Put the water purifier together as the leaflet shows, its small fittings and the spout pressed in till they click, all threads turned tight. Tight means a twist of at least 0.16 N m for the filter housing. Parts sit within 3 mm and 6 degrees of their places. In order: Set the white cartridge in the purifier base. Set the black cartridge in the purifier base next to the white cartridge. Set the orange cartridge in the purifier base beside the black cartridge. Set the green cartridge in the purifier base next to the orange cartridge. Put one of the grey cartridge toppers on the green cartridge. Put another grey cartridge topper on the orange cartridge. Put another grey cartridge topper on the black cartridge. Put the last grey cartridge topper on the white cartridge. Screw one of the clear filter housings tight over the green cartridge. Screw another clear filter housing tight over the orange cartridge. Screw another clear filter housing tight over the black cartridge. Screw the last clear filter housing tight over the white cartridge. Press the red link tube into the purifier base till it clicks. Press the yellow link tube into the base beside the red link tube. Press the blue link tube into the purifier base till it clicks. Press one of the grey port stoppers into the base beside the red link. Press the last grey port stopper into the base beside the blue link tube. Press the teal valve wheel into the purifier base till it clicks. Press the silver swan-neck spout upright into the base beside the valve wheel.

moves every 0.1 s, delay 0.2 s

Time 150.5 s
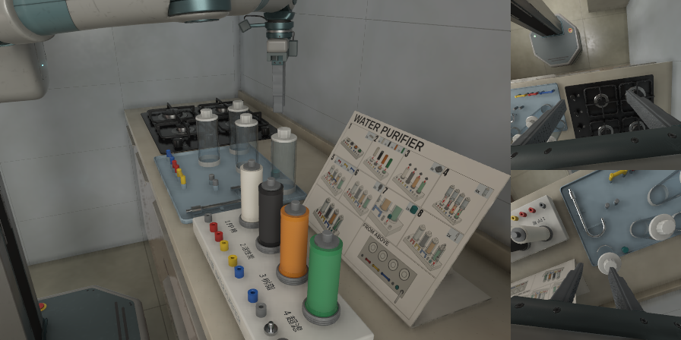C524 R513567510500600500513500599054e475497436 L378521636500600500461500592128e309488670

R503527508
R501518502
hold
hold
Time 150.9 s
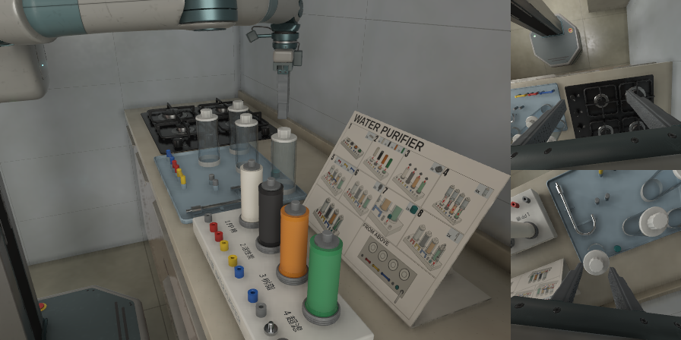C524 R516576517500600500513500599054e476501441 L378521636500600500461500592128e309488670

hold
hold
R500499499
R500501499
R501507498
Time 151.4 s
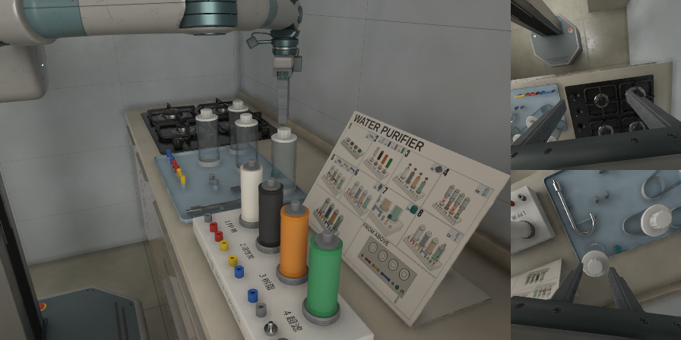C524 R516578517500600500513500599054e476502441 L378521636500600500461500592128e308488670

R501514498499500500500e501505507
R501521498
R500524499
R500522498
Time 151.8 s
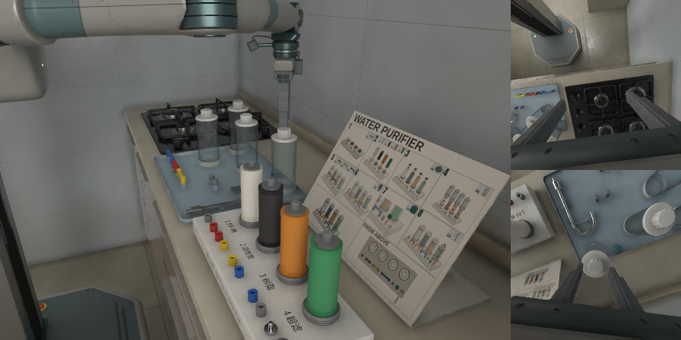C524 R516581517500600500513500599054e476503442 L378521636500600500461500592128e309488670

R499517498
R500510498
hold
hold
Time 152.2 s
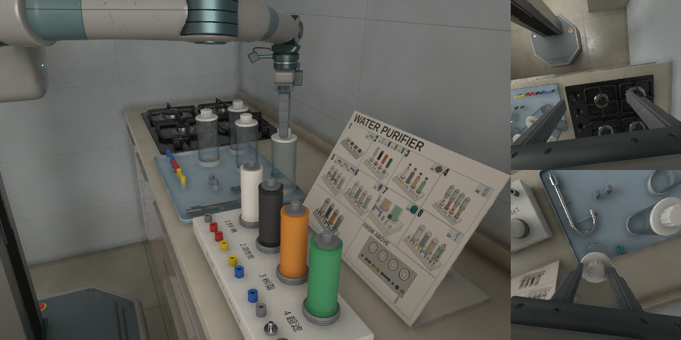C524 R516588517500600499513501599054e476506443 L378521636500600500461500592128e309488670

R499500499500500500460
R499499499500500500460
R499499499500500500460
R499499499501500500490
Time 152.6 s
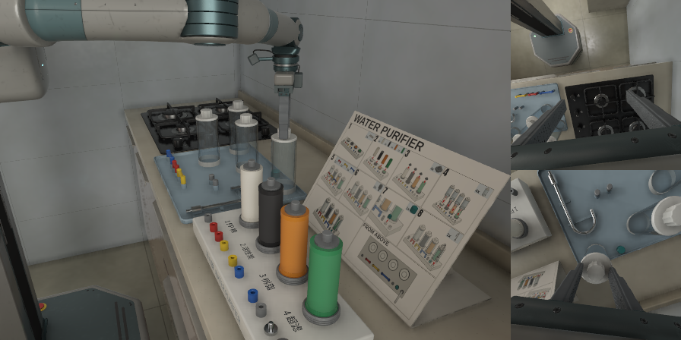C524 R516588517500600499513501599035e476506443 L378521636500600500461500592128e309488670

R499499499501500500490
R499499499500500500490
R499499499500500500500
hold
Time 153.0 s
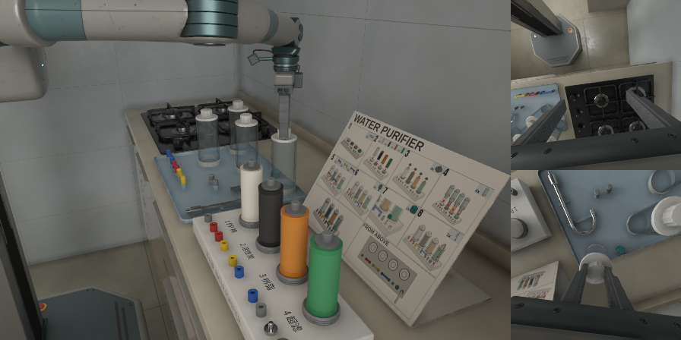C524 R516588517500600500513500599035e476506443 L378521636500600500461500592128e309488670

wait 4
R499499498
hold
hold
R499488497
R499475497
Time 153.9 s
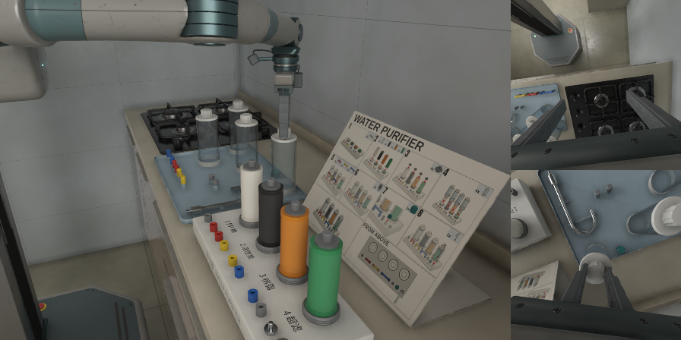C524 R516588517500600500513500599035e476506442 L378521636500600500461500592128e308488670

R500457493500501500500
R500445488500502500500
R501439475
R501440463500503500500
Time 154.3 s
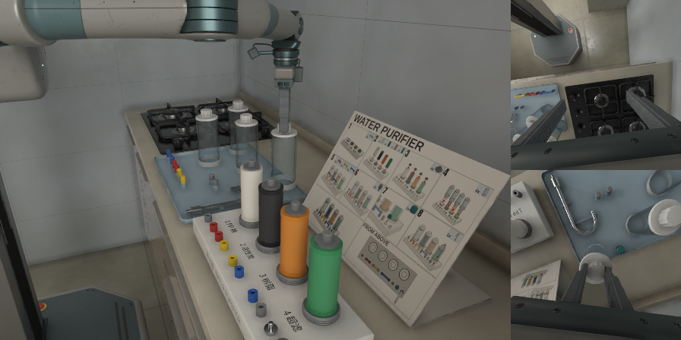C524 R516578515500600499514501599035e476501440 L378521636500600500461500592128e309488670

R502444452
R502448447500503500500e488476460
R502452442500503500500e487478460
R503457439500503500500e484481457
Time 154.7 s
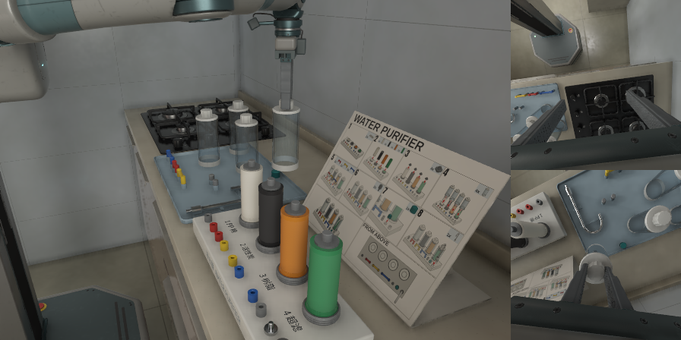C524 R517562505500600500516500599035e473493429 L378521636500600500461500592128e308488670

R503465435500503500500
R503471432500503500500
R503476429500503500500
R503479428500503500500
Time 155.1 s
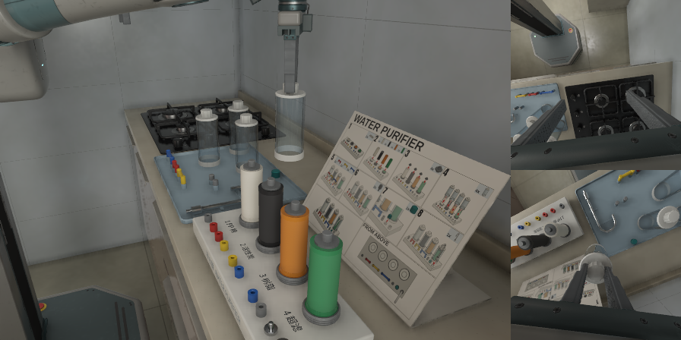C524 R518549485501600500520500598035e467488414 L378521636500600500461500592128e308488670

R503480427500503501500
R503481427
R503480428499503500500e478497466
R503481428499503500500e478498468
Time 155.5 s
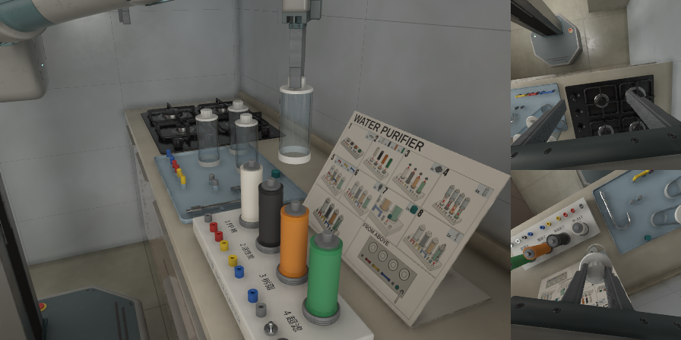C524 R520541460500600500523500597035e460488400 L378521635500600500461500592128e308488670

R503481428499503500500e480498472
R503481428500503500500e479499473
R503482428500503500500
R503482428500503500500
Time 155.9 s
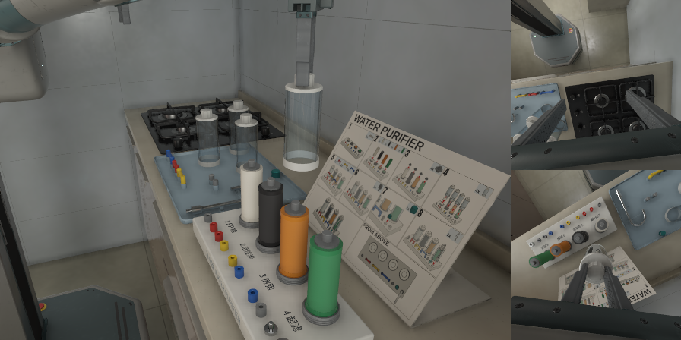C524 R521536437500600500526500597035e453487390 L378521635500600500461500592128e309488670

R503482428499503500500
R503482428499503499500
R503482428499503499500
R503483429
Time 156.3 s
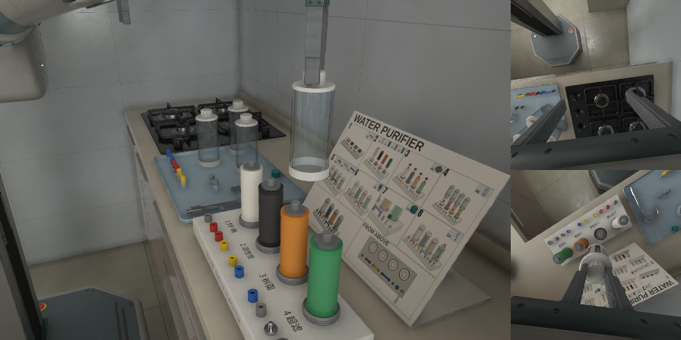C524 R523530414500600500529500596035e447487383 L378521635500600500461500592128e309488670

R502485432499503500500
R502490437
R501502449499502500500
R501515462499502500500
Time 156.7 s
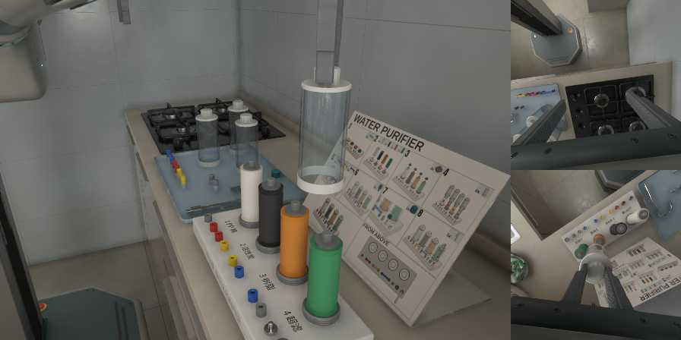C524 R524526395500600500532500595035e445487380 L378521635500600500461500592128e309488670

R500524477
R500525487
R499518494
hold
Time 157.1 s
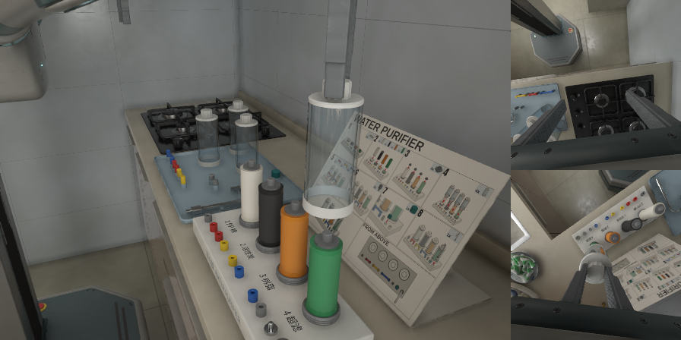C524 R525532382500600500533500594035e443489378 L379521635500600500461500592128e309488670

hold
hold
hold
hold
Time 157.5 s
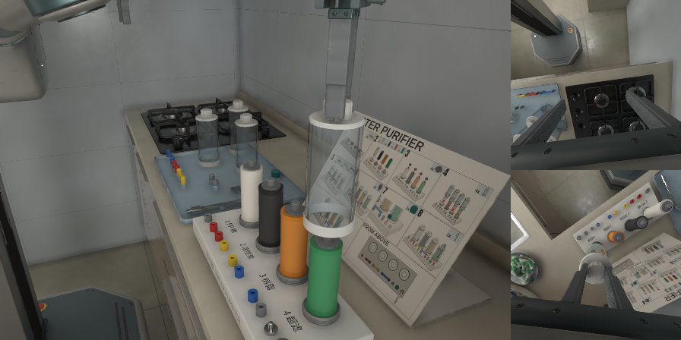C524 R525535382500600499534501594035e443491378 L378521635500600500461500592128e309488670

R499499501
R498499502
hold
R498498502
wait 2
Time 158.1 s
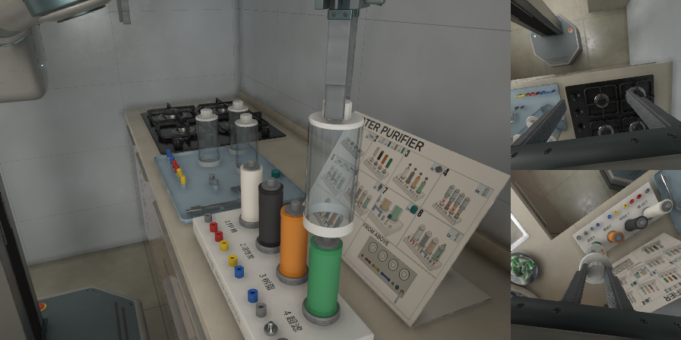C524 R525535382500600499534501594035e443491377 L379521635500600500461500592128e309488670

R498504500501500499500
R498510500
R498520500e495505495
R498529500
R498539500
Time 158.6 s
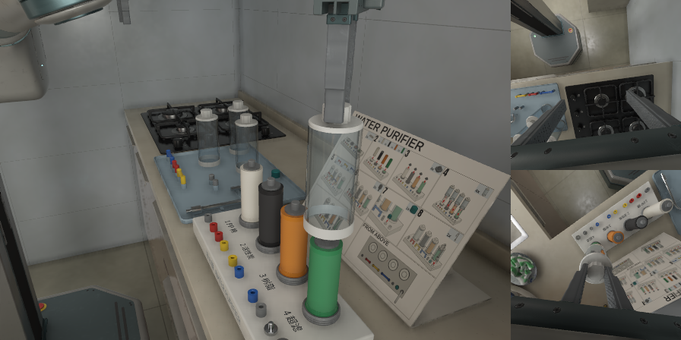C524 R525538382501600500534500594035e442492376 L378521635500600500461500592128e309488670

R499547500
R499552501
R498553500
R498551500
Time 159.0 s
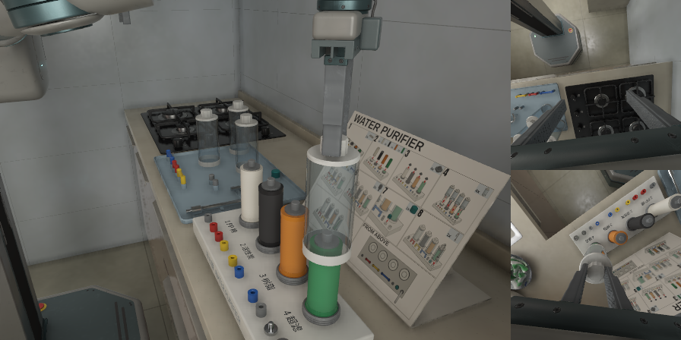C524 R525552382500600500534500594035e440496374 L378521635500600500461500592128e309488670

R498546500
R499538501
R499531501
R499523501
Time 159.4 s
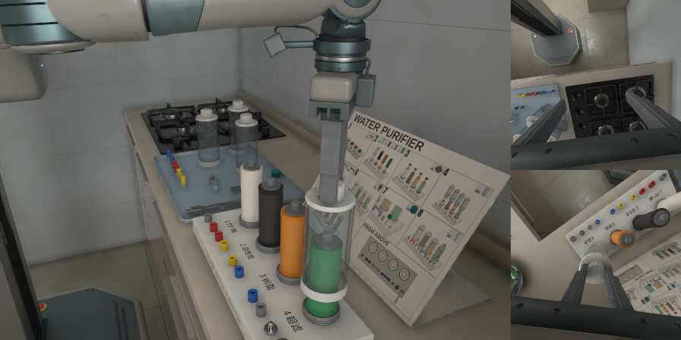C524 R525569382500600500534500594035e439501373 L379521635500600500461500592128e309488670

R498517500
R498509501
R497504502500504500500
R498500502500521500500
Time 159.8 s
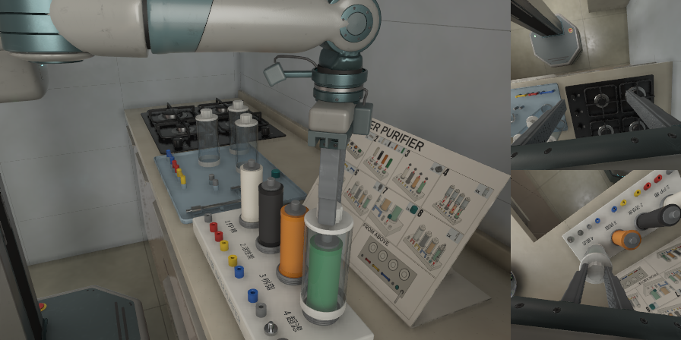C524 R524575382500600500534500594036e439503373 L379521635500600500461500592128e309488670

R499500502500542500500
R499500502501559500500e501497502
R499500502501567500500
R499500502501570500500
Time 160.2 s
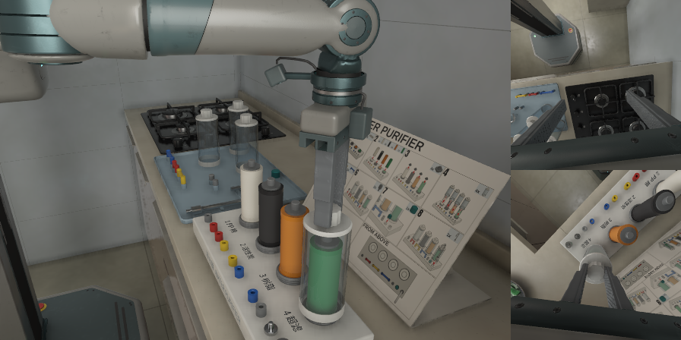C524 R524575382500600500570500571035e439503373 L378521635500600500461500592128e309488670

R499500502501570500500
R499500502501570500500
R499500502501571500500
R499500502501571500500
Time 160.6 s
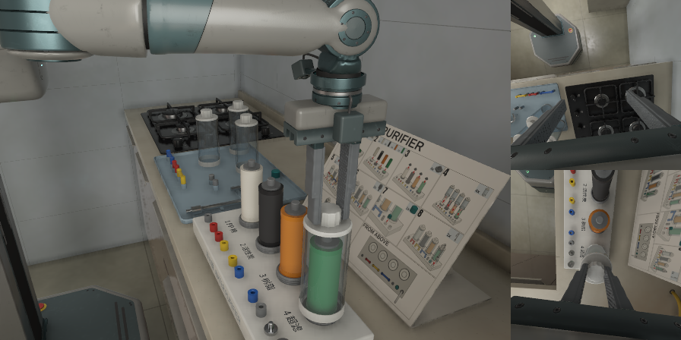C524 R524575382500600500600500503035e439502373 L378521635500600500461500592128e309488670

R499500502501571500500e502498502
R499500502501571500500
R499500502501571500500
R499500502501571500500
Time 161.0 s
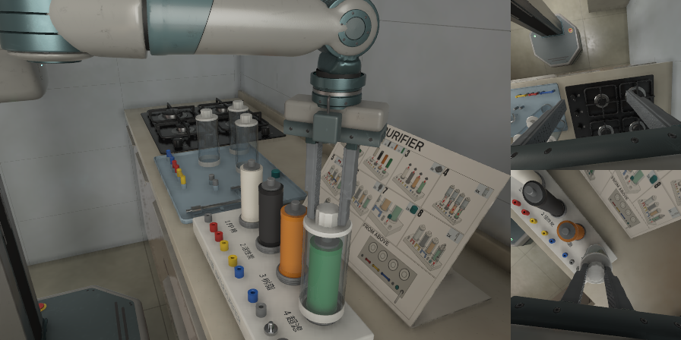C524 R524575382500600500580500439035e439502373 L378521635500600500461500592128e309488670

R499500502501570500500
R499500502501570499500
R499500502501571499500
R499500502501571499500e501497501
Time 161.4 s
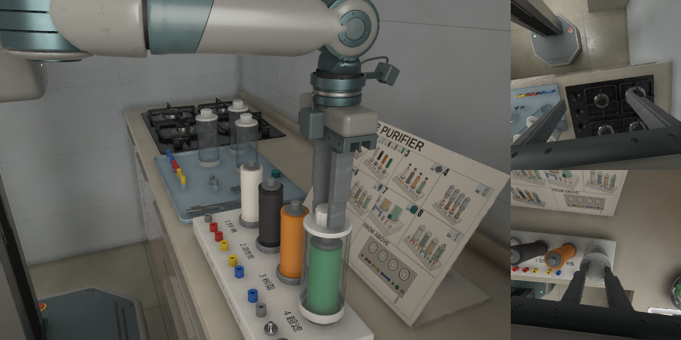C524 R524575382500600500515500401035e439502373 L378521635500600500461500592128e309488670

R499500502501571499500
R499500502501571499500
R499500502501571499500
R499500502501571499500
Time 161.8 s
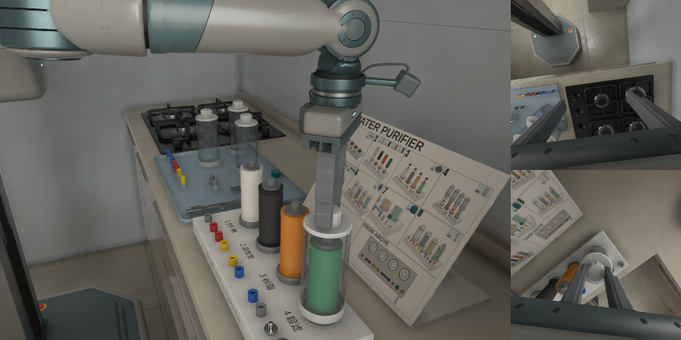C524 R524575382500600500434500425035e439502373 L378521635500600500461500592128e309488670

R499500501501571499500
R499500501501571499500
R499500501501571499500
R499500501501570499500e501497501
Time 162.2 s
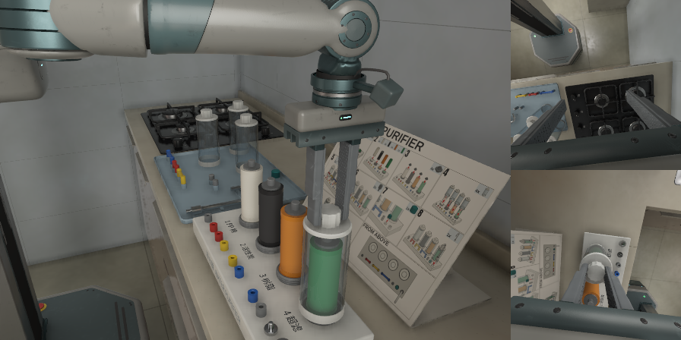C524 R524575382500600500402500482035e439502373 L378521635500600500461500592128e309488670

R499500501501570499500
R499500501501571499500
R499500501500568499500
R499500502500550499500
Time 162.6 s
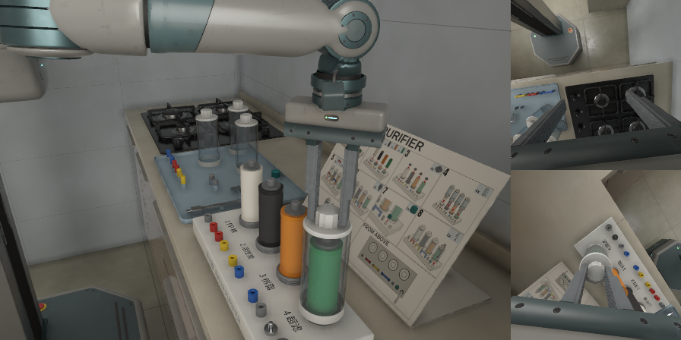C524 R524575382500600500417500556035e440501373 L378521635500600500461500592128e309488670

hold
hold
hold
hold
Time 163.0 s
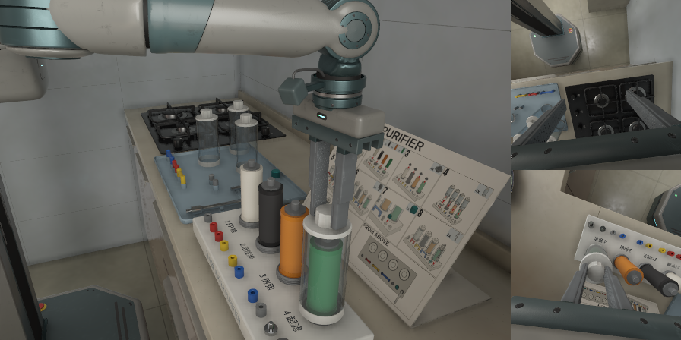C524 R524575382500600500447500585035e440502373 L379521635500600500461500592128e309488670

hold
R499499501500500500514
R499497501500497500500
R499496501500478499500
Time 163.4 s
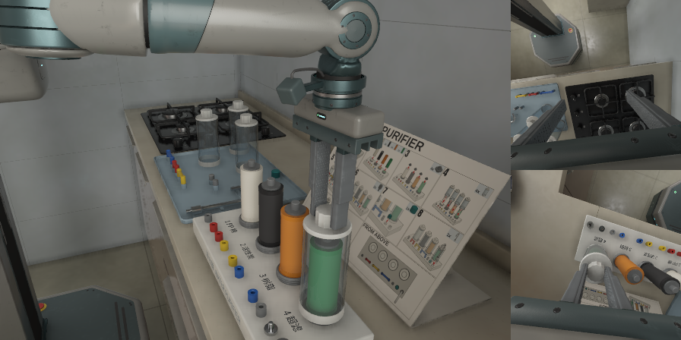C524 R524576383500600500448500585049e440502373 L378521635500600500461500592128e309488670

R499496500500457499500
R498498500500439499500
R498499500500431500500
R498499500500428500500
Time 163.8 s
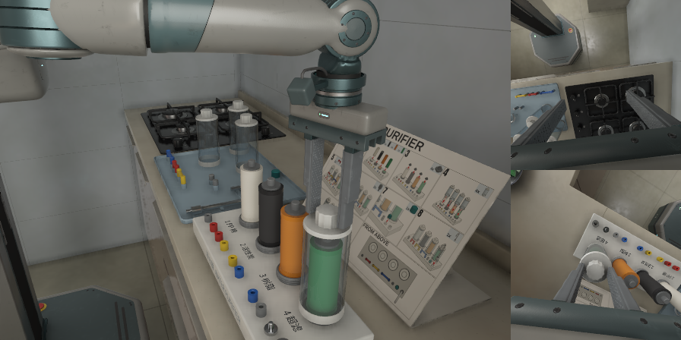C524 R524575383500600500421500562049e439502373 L378521635500600500461500592128e309488670

R499499500500428500500e502497503
R499498500500427499500
R499498500500427499500
R499498500500427499500
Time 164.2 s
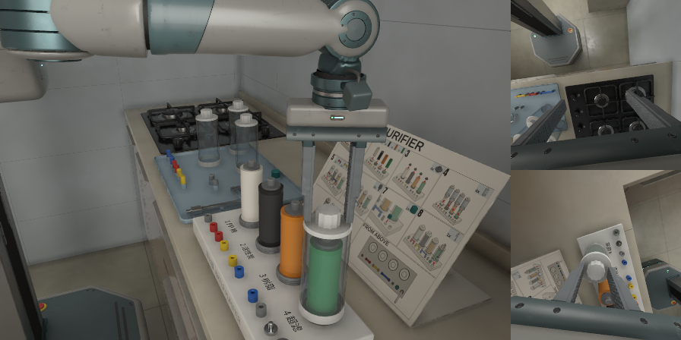C524 R524575383500600501402500478049e439502373 L379521635500600500461500592128e309488670

R499499500499427499500
R499499500499427499500
R498499500499427500500
R498499500500428500500
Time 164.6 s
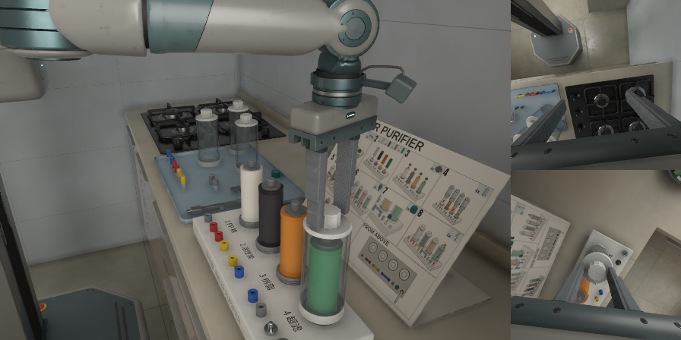C524 R524575383501600500440501420049e439502373 L378521635500600500461500592128e309488670

R498499500500428500500e501498502
R499499501500427500500
R499498501500427500500
R499498501500427500500
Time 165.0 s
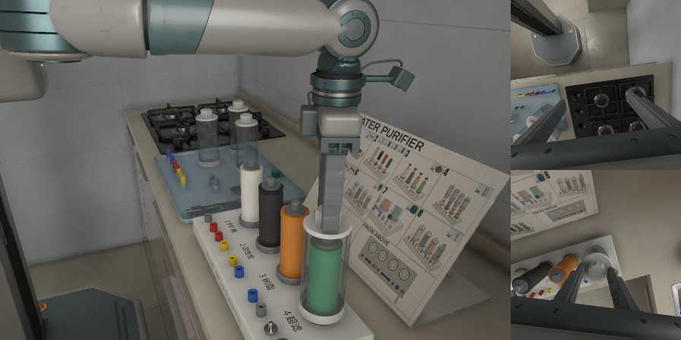C524 R524575383500600500525500403049e439502373 L378521635500600500461500592128e309488670

R499499500500427500500
R499499500500427499500
R499499500500427499500
R498498500500427499500e501498501
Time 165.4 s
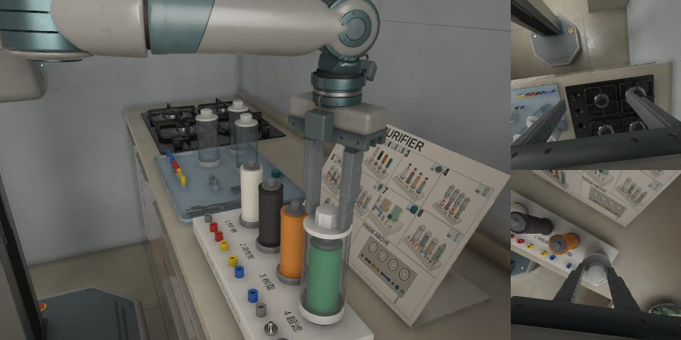C524 R524575383500600500581500442049e439502373 L379521635500600500461500592128e309488670

R498499500500427500500
R498498500499427500500
R499499500499427500500
R499499500499427500500
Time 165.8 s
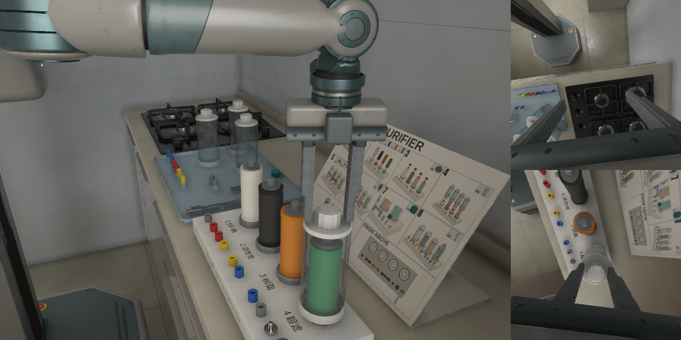C524 R524575383500600501598499518049e439502373 L378521635500600500461500592128e309488670

R499499500500428500500
R499499500500428500500
R499499500500431500500
R499498500500449500500
